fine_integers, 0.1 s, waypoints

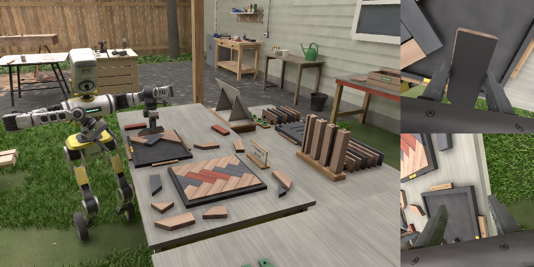R 502 -20 150, 40 51 -76, -18 -77 -61, 60. L 449 231 150, 0 0 -100, 98 -18 0, 48. Base. Camera 1749 -355 749, -75 52 -41, 57 82 -1
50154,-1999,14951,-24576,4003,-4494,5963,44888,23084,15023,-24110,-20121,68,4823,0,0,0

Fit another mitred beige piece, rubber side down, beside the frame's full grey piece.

51053,781,14102,-22450,3860,-4636,5963,44846,23046,14978,-24153,-20085,20,3815,-27,-6,3
